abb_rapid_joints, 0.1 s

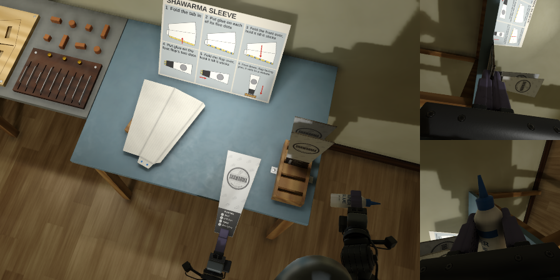R joints -2 61 -53 127 60 -54 -72, 438 -350 923, 82 -27 -50, -55 -12 -83, 39. L joints 2 20 -82 77 66 10 -59, 374 35 782, 95 -31 0, 0 0 100, 4. Torso joints 457. Base. Camera 206 81 2091, 35 -1 -94, -3 -100 0
T_ROB_R: MoveAbsJ [-2.3,60.8,-53.4,127.1,60.1,-53.8,-72.4], vmax, fine, tool0;
T_ROB_R: g_MoveTo 38.7;
T_ROB_L: MoveAbsJ [1.9,20.1,-81.6,77.3,65.7,9.8,-58.6], vmax, fine, tool0;
T_ROB_L: g_MoveTo 3.6;
Set_torso [456.9];
Set_base [0.0,0.0,0.0];

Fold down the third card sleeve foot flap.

T_ROB_R: MoveAbsJ [-6.7,70.7,-51.9,128.3,55.3,-54.8,-61.8], vmax, fine, tool0;
T_ROB_R: g_MoveTo 1.0;
T_ROB_L: MoveAbsJ [1.9,19.9,-81.6,77.2,65.7,9.8,-58.6], vmax, fine, tool0;
T_ROB_L: g_MoveTo 0.0;
Set_base [-0.1,-0.1,0.0];
